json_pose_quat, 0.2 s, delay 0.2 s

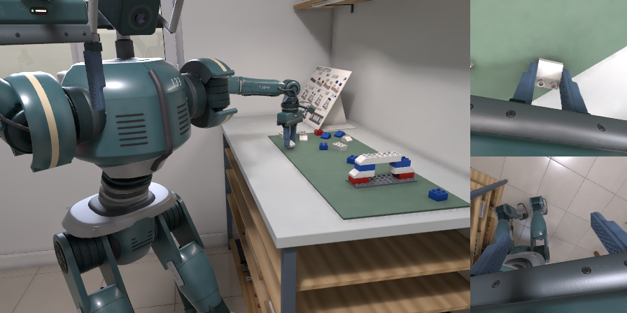R 314 -273 1194, 0 0 -100, 0 -100 0, 110. L -32 697 872, 1 -1 -100, 5 -100 1, 31. Base. Camera 778 -429 1266, -67 68 -31, 72 69 -4
{"right": {"position": [0.314, -0.273, 1.194], "rotation": [0.000, -1.000, 0.000, 0.000], "gripper": 0.110}, "left": {"position": [-0.032, 0.697, 0.872], "rotation": [0.006, 1.000, 0.023, 0.006], "gripper": 0.031}, "base": [0.000, 0.000, 0.000]}

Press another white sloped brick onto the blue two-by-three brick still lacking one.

{"right": {"position": [0.315, -0.273, 1.194]}, "left": {"position": [0.053, 0.687, 0.904], "rotation": [0.006, 0.994, 0.110, 0.002], "gripper": 0.000}}
